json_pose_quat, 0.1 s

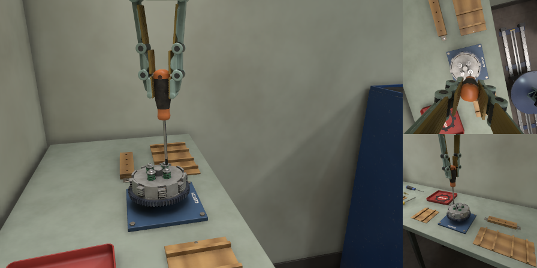R 775 -11 284, 0 0 -100, -95 -31 0, 31. Base. Camera 429 524 395, 41 -85 -32, -90 -44 0
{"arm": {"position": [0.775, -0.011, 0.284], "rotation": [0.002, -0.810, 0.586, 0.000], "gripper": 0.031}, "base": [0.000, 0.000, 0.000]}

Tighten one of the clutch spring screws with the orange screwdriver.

{"arm": {"position": [0.774, -0.010, 0.283], "rotation": [-0.001, -0.899, 0.438, -0.001], "gripper": 0.021}}
